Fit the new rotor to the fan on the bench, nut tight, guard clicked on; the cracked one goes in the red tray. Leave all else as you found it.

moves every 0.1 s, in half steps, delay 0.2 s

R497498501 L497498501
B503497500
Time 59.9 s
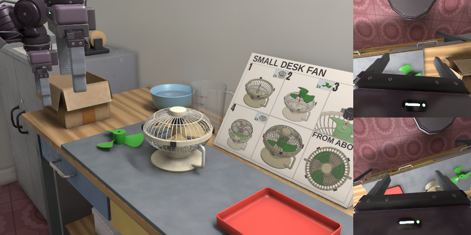C522 R455547402500600500456500590110e424442344 L413579476500600500456500590110e328555486

B512491500
B523482500
B533473500
B540467500
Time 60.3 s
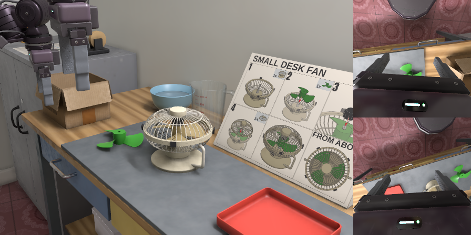C522 R459546401500600500456500590110e430442343 L417579475500600500456500590110e334555485

L506502496 B544464500
B544464500
B541466500
B536471500
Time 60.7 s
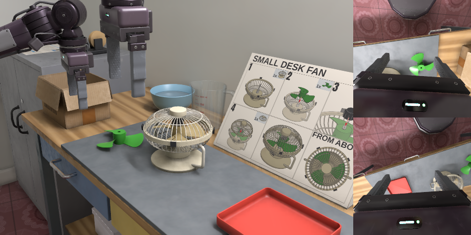C522 R485548395499600500456500590110e454442337 L443580469500600500456500590110e358555479

B528478500
B517486500
hold
hold
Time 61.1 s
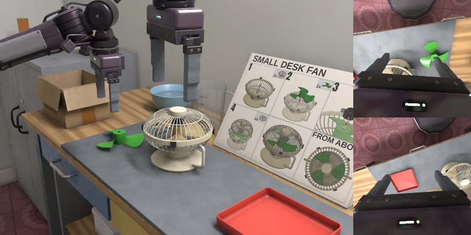C522 R501547392499600500456500590110e469441333 L459579466499600500456500590110e372555476

B500500500
L499498502
L517498500503502497500
L530492500506504489500
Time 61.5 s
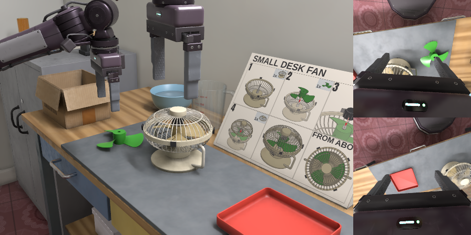C522 R499546392500600500456500590110e469442333 L457579466500600500456500590110e373555475

L535482504508506482500
L543472504512508477500
L552464501517510470500
L565460497517512464500
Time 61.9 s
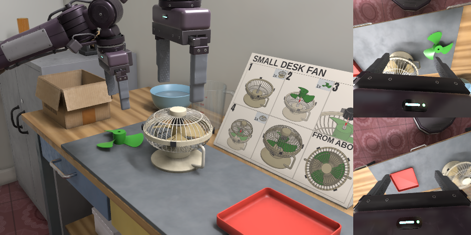C522 R501547392500600500456500590110e470442333 L466576466512599507460499592110e377555480

L572456493518516462500
L575450490519520458500
L571448485518522455500
L565448478515526457500
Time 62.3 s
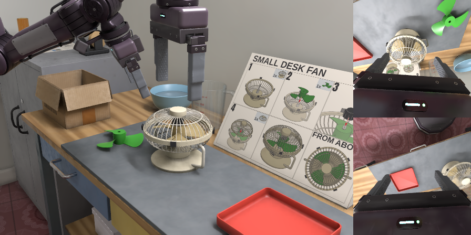C522 R501547392500600500456500590110e470442333 L484565464545587518472495596110e385551494

L555452475514530458500
L545460473514532460500
L535472478513534464500
L524484485510536472500e523430580
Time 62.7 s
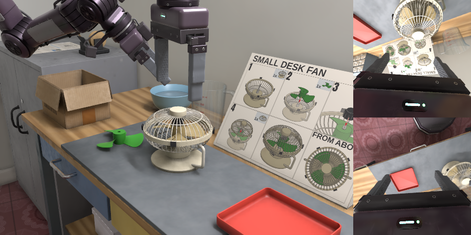C522 R500547392500600500456500590110e469442333 L495556459570570515489490599110e394541512

L513498494509536480500e518422576
L500510506507532486500e507420570
L489520519505530493500e496418566
L482526534503526499500e490418560
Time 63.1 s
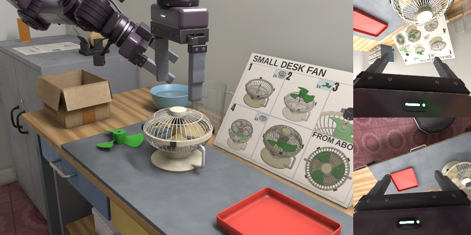C522 R501547392500600500456500590110e469442333 L499556458582557500512482598110e398523529

L475530548499522504500e482418553
L469532557497518509500e475420546
L466528562496512511500e474424538
L462526565495508513500e470434530
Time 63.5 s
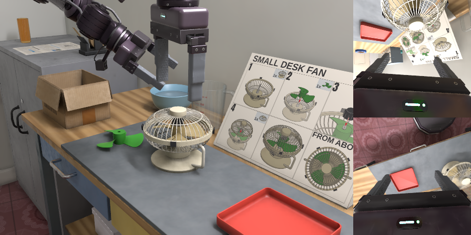C522 R500547392500600500456500590110e469442333 L493563469579559485530483594110e394505541

L461522563495504515500e468442525
L463516557493502514500e467450520
L465512551491500514500e472458514
L468510544492498512500e476468509
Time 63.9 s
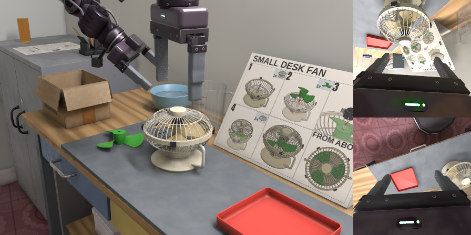C522 R500547392500600500456500590110e469442333 L486567481573566481534490594110e386492547

L470506536492498510500e478470507
L476504526493498508500e483480505
L483502517496498505500e490486503
L488502509499500504500
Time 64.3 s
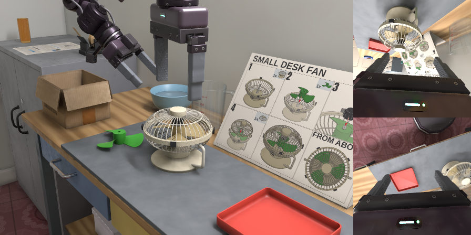C522 R500547392500600500456500590110e469442333 L481569490568570477533499595110e380486549

hold
hold
hold
L498498499
hold
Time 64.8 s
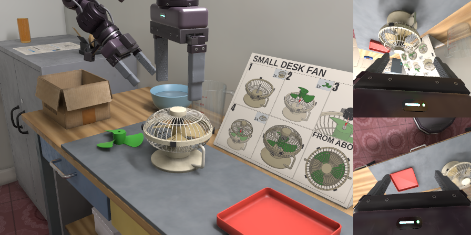C522 R500547392500600500456500590110e469442333 L479569491567571477533500595110e379485549

L496496499
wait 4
R499498497
R504496495503504499500
R507496492506506500500
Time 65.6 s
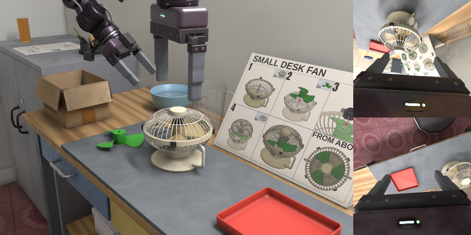C522 R500547392500600500456500590110e469442333 L479569491567571477533500595110e379485549

R511494487508508501500
R513494486509510499500e486508478
R514494484511512500500e483510475
R515494482515514501500e481518468
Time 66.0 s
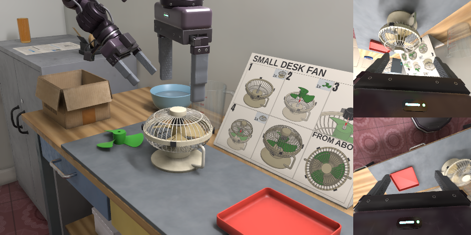C522 R503546390500600506462495592110e467444328 L479569491567571477533500595110e379485549

R517494483516514501500
R519496483518516502500
R516502484520518503500e479540463
R515506486520518503500
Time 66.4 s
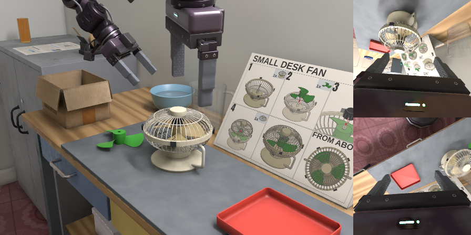C522 R507545386500598518472483594110e462450319 L479569491567571477533500595110e379485549

R512508491522518503500
R510514497524516504500
R507520505525516507500
R504526514525514509500e493570483
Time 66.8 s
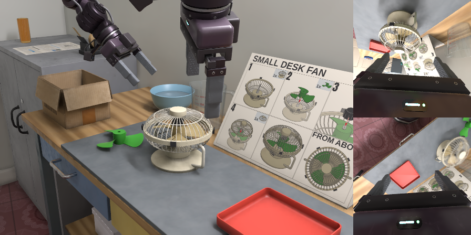C522 R510547384500595532484468593110e457463311 L479569491567571477533500595110e379485549

R498528529526512511500e500582489
R495530545525508513500e507590498
R491532562525502513500e513594511
R486532578525498513500e524592521
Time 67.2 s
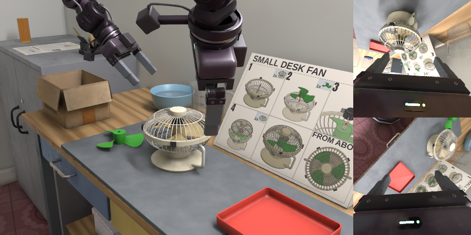C522 R512553389497586550496450586110e456479308 L479569490567571477533500595110e379485549

R482524593525494513500e534590535
R476518606521488512500e539580545
R468514616519484511500e546568556
R464508621516480510500e554558570
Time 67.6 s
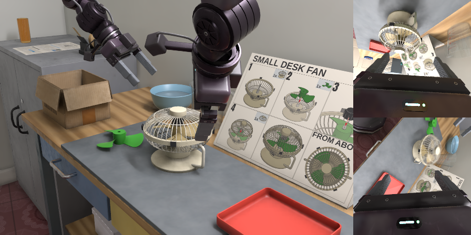C522 R509560407487575565500434575110e463497315 L479569490567571477533500595110e379485549

R460504622510476508500e559546580
R455500618505474504500e563530588
R451498610501472503500e559514591
R451496599496470499500e558500594
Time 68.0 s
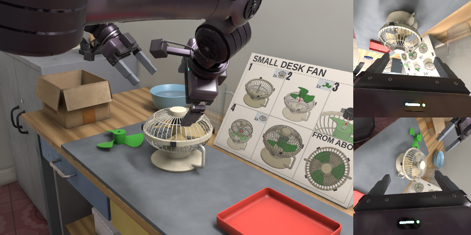C522 R501562434471566569493427568110e475507331 L479569491567571477533500595110e379485549

R452494589491470495500e555488598
R456494578489470490500e551474598
R461496565486472487500e544462598
R470498551483474483500e537454595
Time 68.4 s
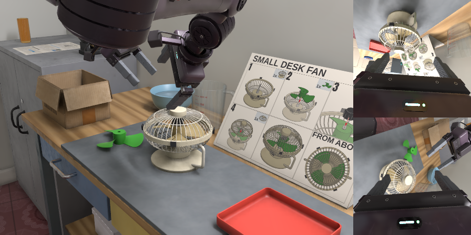C522 R490561457456571556474431567110e487505352 L479569491567571477533500595110e379485549

R479496541479474480500e528444595
R489496530480476478500e522442590
R499494521479480476500e512440580
R508494513479482474500e504438573
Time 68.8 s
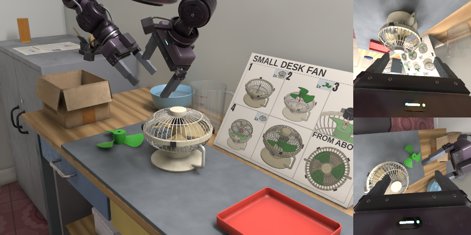C522 R486561466457582538454444569110e493493371 L479569491567571477533500595110e379485549

R516490508480484472500e499438570
R524488504482486473500e497440563
R528486499481488474500e493446557
R530482498483492475500e489452551
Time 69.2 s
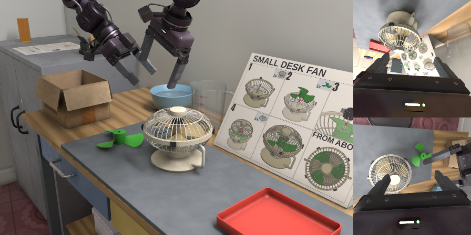C522 R489560470471594520436466569110e493480385 L479569491567571477533500595110e379485549

R530482498485494476500e486456546
R529482495486494478500e484458539
R527482495490496482500e485464531
R523482495493496485500e487472525
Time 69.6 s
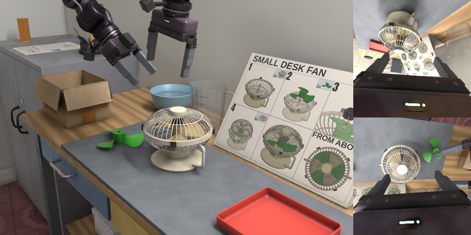C522 R496556470488599506427487567110e490470395 L479569491567571477533500595110e379485549

R517486495494498487500 L499498497
R513490494497500490500
R506494496498500495500
hold
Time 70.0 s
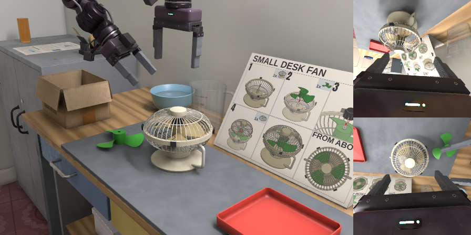C522 R501553469500600501425499566110e489465398 L479569491567571477533500595110e379485549

hold
hold
hold
R498498495
R498498493
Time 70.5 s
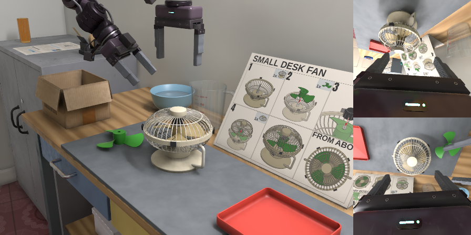C522 R501553469500600500425500566110e488465399 L479569491567571477533500595110e379485549

R498498493
R498498495
hold
hold
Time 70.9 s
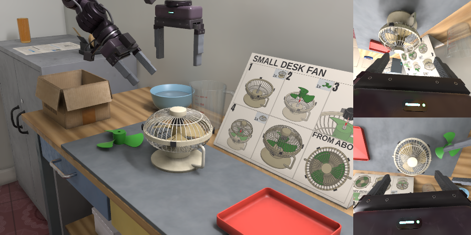C522 R501553469500600500425500566110e488465398 L479569491567571477533500595110e379485549

R499502497 L499504497
R499516497e498516506 L499516497e504518499
R499534497e498534506 L499532497e504534499
R499544497e499546504 L499544497e504544499
R499550497e501550504 L501550498e507548498
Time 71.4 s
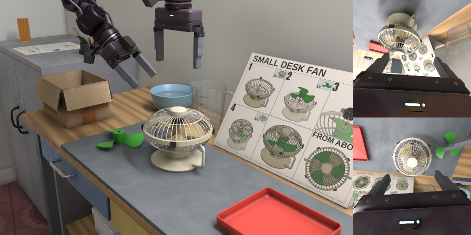C522 R501558469500600500425500566110e488468398 L479575491567571477533500595110e379489549

R499542496e501542504 L499542497e506542500
R499534496e499536504 L499532497e504536499
R497530497e499536504 L499530497e502536501
R497522497e497532503 L497522497e502532501
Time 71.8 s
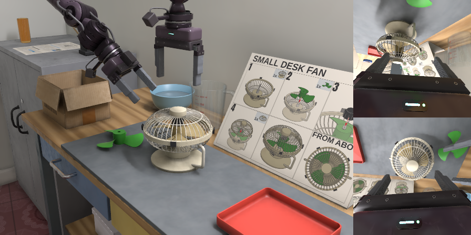C522 R501567469500600500425500566110e488477398 L479584491567571477533500595110e379498549

hold
hold
hold
hold
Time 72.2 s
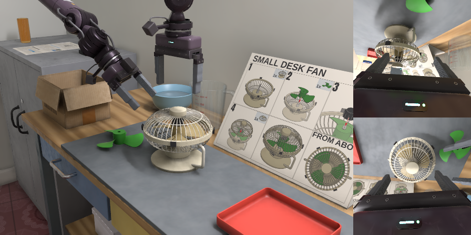C522 R501569469500600500425500566110e488481398 L479586491567571477533500595110e379502549

hold
R500522500500500500460e497504509 L499518497500500500460
R500544500502500501460e497510516 L499538497500500500460
R500558500500500500460e499522515 L498552499500500500460
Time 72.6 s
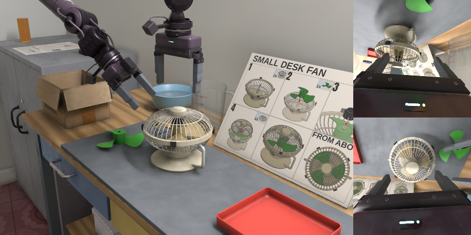C522 R501573469500600500425500566110e488481399 L479589491567571477533500595110e379502549

R501560498500500500462 L500560500
R499550497 L513562494
R499534497 L525560490500500500460
R499520496 L531548485500500500460
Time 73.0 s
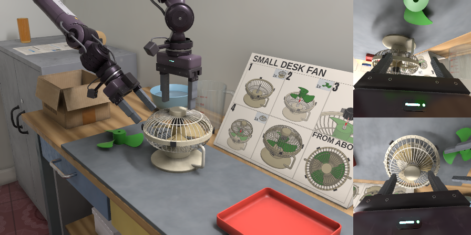C522 R501583469500600500425500566067e488487401 L480600491567571477533500595081e385508547

R498510495501500498460 L531536485501498498473
R497502497501500498460 L523524489
R499500497502500501460 L515516493
R499498497500500500460 L508506496
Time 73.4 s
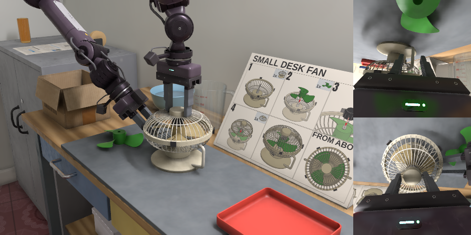C522 R501587469500600500425500566042e488488401 L487609488567570477532500595040e393514544

R499498497500500500490
R499498497502500501490
R499498497500500500490 L499500497500500500460
hold
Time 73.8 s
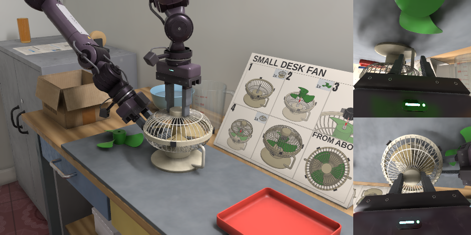C522 R501587469500600500425500566041e488488401 L488610488567570477532500595040e394515543

hold
hold
hold
hold
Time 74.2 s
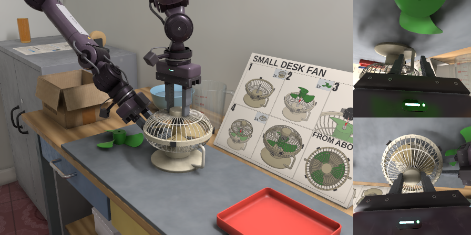C522 R501587469500600500425500566041e488488401 L488610488567570477532500595020e394515543

hold
hold
hold
hold
hold
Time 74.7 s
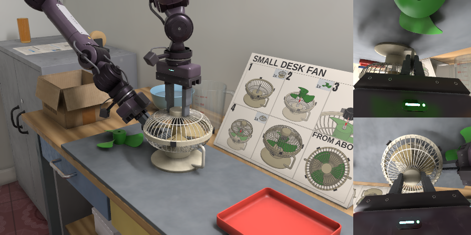C522 R501587469500600500425500566041e488488401 L488610488567570477532501595008e394515543

R499494497 L496502499
R499488497 L496504501
R499482497 L494508504e507498498
R499484497 L492510506
R499484497 L492510506504500501500
R499482497
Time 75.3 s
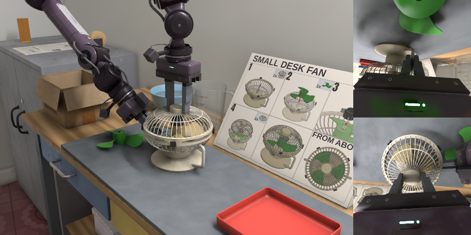C522 R501584469500600500425500566041e488487401 L488611488568570476532501595008e394515543

R499476497 L495508502
R498470499 L496504501
R498464499 L498502499
R499466497 L499500497
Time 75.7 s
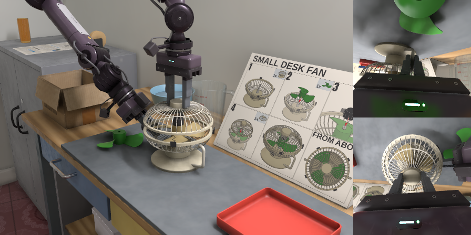C522 R501579469500600500425500566041e488485400 L488610488567570477532501595008e394515543

R497478497e496488505
Re496492505 L499498497
R499498497
hold
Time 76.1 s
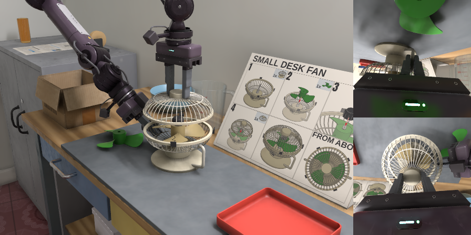C522 R501575469500600500425500566041e488482400 L488610488567570477532501595008e394515543

hold
hold
hold
L501500496
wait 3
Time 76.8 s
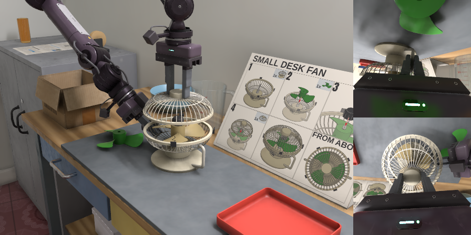C522 R501575469500600500425500566041e488481400 L488610488567570477532501595008e395515543

R499500478
R497500459
R496500439
R496502427
R494504413
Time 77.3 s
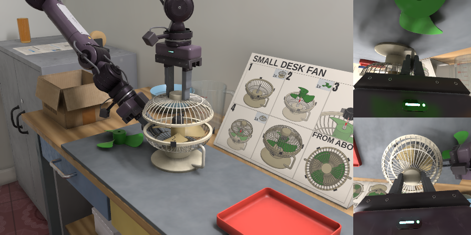C522 R501575462500600500425500566041e490481392 L488610488567570477532501595008e395515543

R494504403e509494412
R495504399e504492410
R494506396e498498408
R493512398e493504411
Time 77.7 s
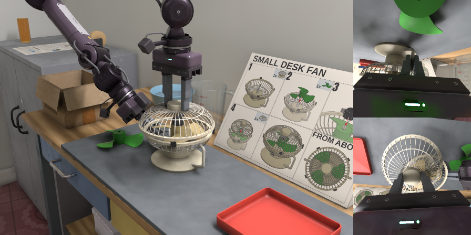C522 R500576442500600500425500566041e492480373 L488610488567570477532501595008e395515543

R495524405
R497548423
R496572444
R497586467
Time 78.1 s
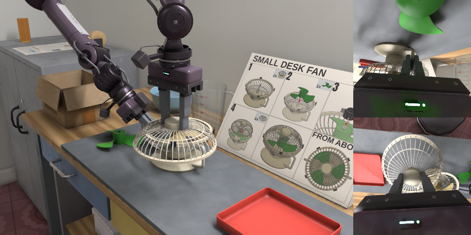C522 R499582422500600500425500566041e490483355 L488610488567570477532501595008e394515543

R498588487e509540516
R497580497e510532520
R498564499
R498548499e505538510
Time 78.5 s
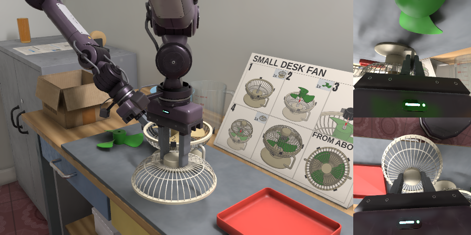C522 R499599418500600499425500566041e492492356 L488610488567570477532501595008e395515543

R499534497e499536497
R499518497
R499506497502500501527
R498502499
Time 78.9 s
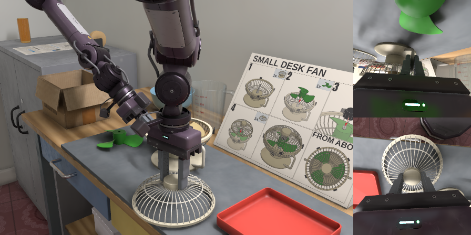C522 R499610418500600500425500566041e492498357 L488610488567570477532501595008e394515543

R499502497500500500500
hold
hold
hold
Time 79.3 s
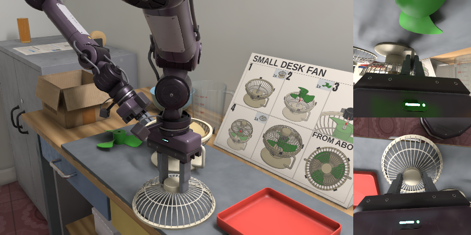C522 R499610418500600500425500566061e492499357 L488610488567570477532501595008e394515543

hold
hold
hold
R500498500
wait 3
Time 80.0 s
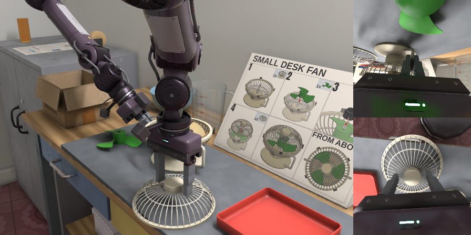C522 R499610418500600500425500566068e492499357 L488610488567570477532501595008e394515543

R498486499
R500468500500502500478
R499442508500510500500
R499422521500520500500
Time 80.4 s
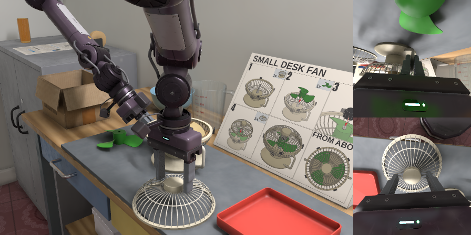C522 R499607418500600500425500566068e492497356 L488610488567570477532501595008e394515543

R501412539500526500500e504464520
R503416558500528500500e507462541
R502438579500528500500
R502466596500526500500
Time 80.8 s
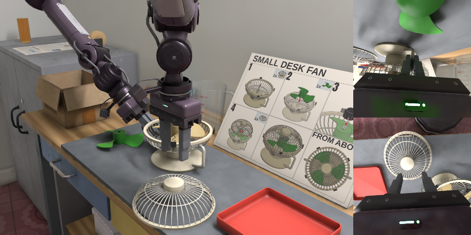C522 R499589427500600501438500579046e492490359 L488610488567570477532501595008e395515543

R504488605500526500500
R503504607500526500500
R504510605500526500500
R502510596500526500500e482514606
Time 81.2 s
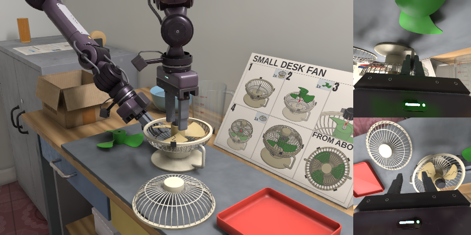C522 R500585450500600500456500590046e494491380 L488610488567570477532501595008e395515543

R502508579502526501500
R502504560503524499500
R502502530501516498500
hold
